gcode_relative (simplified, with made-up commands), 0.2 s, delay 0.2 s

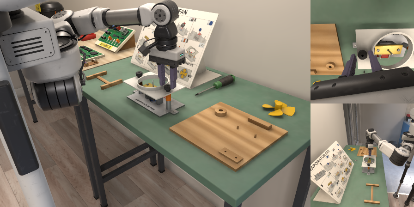R 591 29 95, 0 0 -100, -27 96 0, 34. Base. Camera 96 -648 483, 48 73 -48, 82 -57 -6

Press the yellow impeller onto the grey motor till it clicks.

G91 G1 X24.6 Y-20.6 Z4.7 A0.1 B0.2 C7.1 S36.7
